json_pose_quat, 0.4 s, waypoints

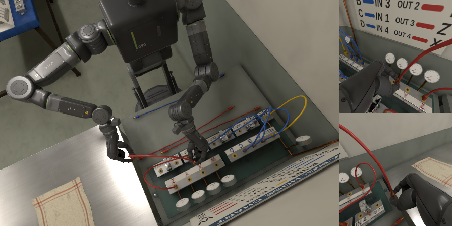R 479 -291 194, 51 47 -72, 68 -73 0, 2, tips 16 34 124, 16 58 126, 7 45 63, -10 43 56, -22 42 51. L 613 -54 206, 52 -47 -72, -70 -72 -3, 0, tips 13 -38 124, 16 -60 125, 7 -45 63, -10 -43 56, -22 -42 51. Base. Camera 709 -151 1076, -36 10 -93, 42 90 -7
{"right": {"position": [0.479, -0.291, 0.194], "rotation": [0.137, -0.862, -0.341, -0.349], "gripper": 0.002, "thumb": [0.016, 0.034, 0.124], "index": [0.016, 0.058, 0.126], "middle": [0.007, 0.045, 0.063], "ring": [-0.010, 0.043, 0.056], "little": [-0.022, 0.042, 0.051]}, "left": {"position": [0.613, -0.054, 0.206], "rotation": [0.129, 0.856, -0.354, 0.354], "gripper": 0.000, "thumb": [0.013, -0.038, 0.124], "index": [0.016, -0.060, 0.125], "middle": [0.007, -0.045, 0.063], "ring": [-0.010, -0.043, 0.056], "little": [-0.022, -0.042, 0.051]}, "base": [0.000, 0.000, 0.000]}

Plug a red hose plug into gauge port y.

{"right": {"position": [0.479, -0.290, 0.194], "rotation": [0.137, -0.862, -0.341, -0.348], "gripper": 0.000, "thumb": [0.018, 0.051, 0.118], "index": [0.019, 0.041, 0.120], "middle": [0.007, 0.044, 0.063], "little": [-0.021, 0.041, 0.051]}, "left": {"position": [0.653, -0.096, 0.169], "rotation": [0.129, 0.855, -0.355, 0.355], "thumb": [0.020, -0.071, 0.106], "index": [0.023, -0.025, 0.106], "little": [-0.021, -0.041, 0.051]}, "base": [0.000, 0.000, -0.001]}
